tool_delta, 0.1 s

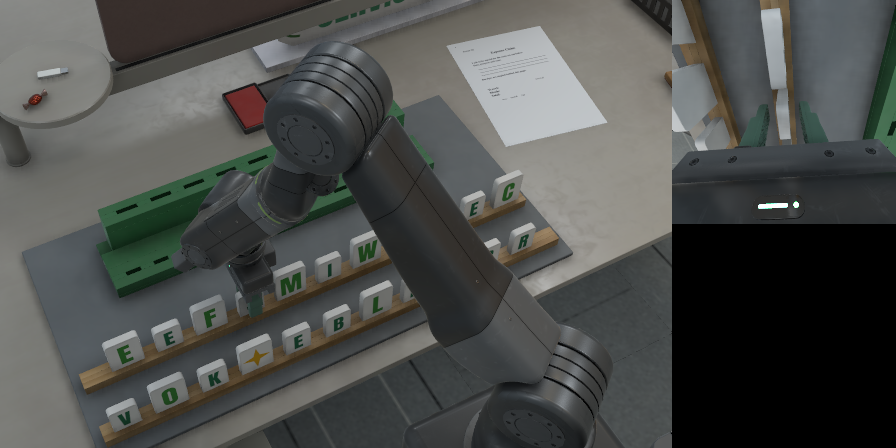R -134 1164 777, 0 100 0, -46 0 89, 36. Base. Camera 1223, 0 78 62, 100 0 0

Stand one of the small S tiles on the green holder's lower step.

R500500500500500500464 B500500500
